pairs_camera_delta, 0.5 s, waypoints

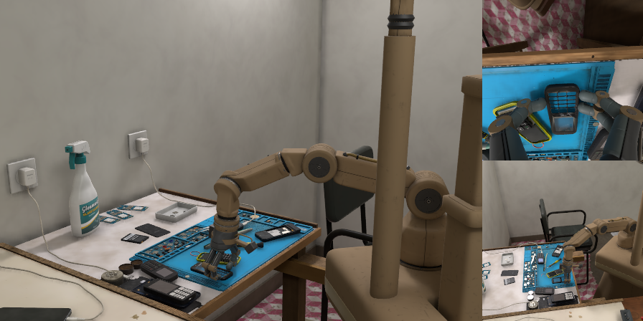R -47 274 1327, -9 95 31, -57 20 -80, 40, tips 0 -28 108, 10 27 109, -10 26 109. Camera 614, -1 -97 -26

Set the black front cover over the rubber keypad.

position x=+0 y=-12 z=-2 grip=-15 thumb thumb_x=+0 thumb_y=+8 thumb_z=-2 index index_x=+0 index_y=-5 index_z=-1 middle middle_x=+0 middle_y=-5 middle_z=-2
